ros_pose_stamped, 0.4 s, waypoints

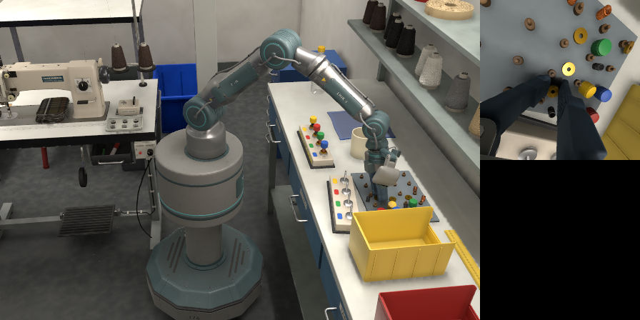R 659 -264 22, 20 -17 -97, 31 -92 22, 18. Camera 357 -1580 1025, -10 82 -56, 99 12 0
pose: {position: {x: 0.6586, y: -0.2643, z: 0.0215}, orientation: {x: 0.977, y: 0.167, z: 0.086, w: 0.099}}
gripper: {position: 0.0181}

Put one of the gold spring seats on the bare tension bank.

pose: {position: {x: 0.6553, y: -0.2688, z: 0.0452}, orientation: {x: 0.975, y: 0.181, z: 0.088, w: 0.096}}
gripper: {position: 0.0143}
